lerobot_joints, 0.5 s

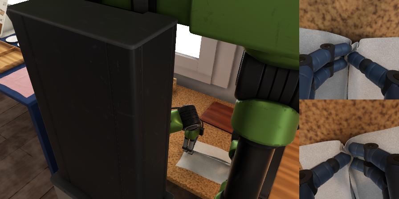R joints -11 -21 115 -11 -55 -162, 389 -178 36, 0 0 -100, -100 6 0, 0, tips 0 -6 143, 12 8 144, -12 8 145. L joints -41 -13 108 -29 -67 -131, 378 27 36, 0 0 -100, 100 5 0, 0, tips 0 7 143, 12 -8 145, -12 -9 146. Torso joints 677. Base. Camera -347 -257 863, 66 45 -60, 56 -83 0
{"right_j1.pos": -11.3, "right_j2.pos": -21.4, "right_j3.pos": 115.0, "right_j4.pos": -11.5, "right_j5.pos": -55.1, "right_j6.pos": -162.0, "right_grip.pos": 0, "right_thumb_x.pos": 0.0, "right_thumb_y.pos": -6.2, "right_thumb_z.pos": 142.9, "right_index_x.pos": 11.5, "right_index_y.pos": 7.8, "right_index_z.pos": 144.3, "right_middle_x.pos": -11.5, "right_middle_y.pos": 7.5, "right_middle_z.pos": 145.3, "left_j1.pos": -41.0, "left_j2.pos": -12.6, "left_j3.pos": 108.0, "left_j4.pos": -29.0, "left_j5.pos": -66.8, "left_j6.pos": -131.3, "left_grip.pos": 0, "left_thumb_x.pos": 0.0, "left_thumb_y.pos": 6.9, "left_thumb_z.pos": 143.0, "left_index_x.pos": 11.5, "left_index_y.pos": -7.6, "left_index_z.pos": 144.6, "left_middle_x.pos": -11.5, "left_middle_y.pos": -8.8, "left_middle_z.pos": 145.5, "t1.pos": 676.9, "forward.pos": 0.0, "left.pos": 0.0, "turn_left.pos": 0.0}

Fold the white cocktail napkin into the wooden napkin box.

{"right_j1.pos": -15.3, "right_j2.pos": -18.1, "right_j3.pos": 126.2, "right_j4.pos": -12.5, "right_j5.pos": -69.4, "right_j6.pos": -161.6, "right_grip.pos": 0, "right_thumb_x.pos": 0.0, "right_thumb_y.pos": -1.6, "right_thumb_z.pos": 141.5, "right_index_x.pos": 11.5, "right_index_y.pos": 3.7, "right_index_z.pos": 144.0, "right_middle_x.pos": -11.5, "right_middle_y.pos": 3.1, "right_middle_z.pos": 143.6, "left_j1.pos": -36.5, "left_j2.pos": -11.7, "left_j3.pos": 121.0, "left_j4.pos": -25.0, "left_j5.pos": -77.2, "left_j6.pos": -141.9, "left_grip.pos": 0, "left_thumb_x.pos": 0.0, "left_thumb_y.pos": 2.4, "left_thumb_z.pos": 141.2, "left_index_x.pos": 11.5, "left_index_y.pos": -5.8, "left_index_z.pos": 144.0, "left_middle_x.pos": -11.5, "left_middle_y.pos": -3.3, "left_middle_z.pos": 143.4, "t1.pos": 676.9, "forward.pos": -0.2, "left.pos": 0.1, "turn_left.pos": 0.0}
